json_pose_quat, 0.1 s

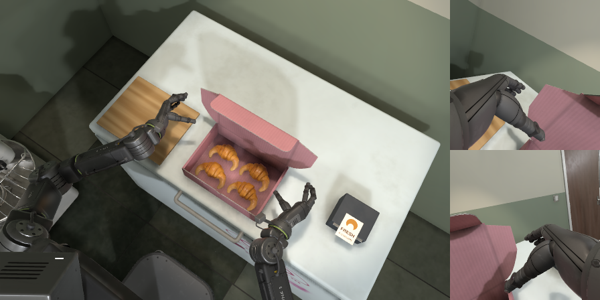R 584 -218 207, 74 48 -47, 65 -71 28, 81, tips 13 -11 103, 17 85 105, 3 90 105, -11 90 102, -23 88 85. L 626 187 214, 75 -57 -35, -61 -79 0, 81, tips 13 9 104, 18 -87 105, 3 -87 105, -11 -88 102, -23 -84 88. Base. Camera 256 -202 1183, 31 21 -93, 56 -83 0
{"right": {"position": [0.584, -0.218, 0.207], "rotation": [0.065, -0.770, -0.377, -0.510], "gripper": 0.081, "thumb": [0.013, -0.011, 0.103], "index": [0.017, 0.085, 0.105], "middle": [0.003, 0.090, 0.105], "ring": [-0.011, 0.090, 0.102], "little": [-0.023, 0.088, 0.085]}, "left": {"position": [0.626, 0.187, 0.214], "rotation": [0.182, 0.777, -0.265, 0.542], "gripper": 0.081, "thumb": [0.013, 0.009, 0.104], "index": [0.018, -0.087, 0.105], "middle": [0.003, -0.087, 0.105], "ring": [-0.011, -0.088, 0.102], "little": [-0.023, -0.084, 0.088]}, "base": [0.000, 0.000, 0.000]}

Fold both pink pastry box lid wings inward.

{"right": {"position": [0.609, -0.229, 0.212], "rotation": [0.135, -0.775, -0.317, -0.530], "thumb": [0.013, -0.010, 0.103], "index": [0.017, 0.089, 0.104], "little": [-0.024, 0.088, 0.085]}, "left": {"little": [-0.023, -0.086, 0.087]}}
